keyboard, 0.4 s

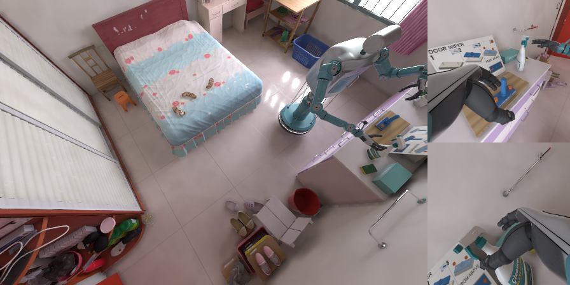R 1188 1108 471, 99 0 -15, -15 -1 -99, 84, tips 15 -3 124, 21 97 126, 4 96 125. L 1508 1085 874, -61 78 -12, -19 0 98, 65, tips 15 -7 124, 21 -87 125, 4 -86 126. Base. Camera 2123, -4 91 40, 100 4 0

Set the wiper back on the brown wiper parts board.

L> d2 r1 w5 j1
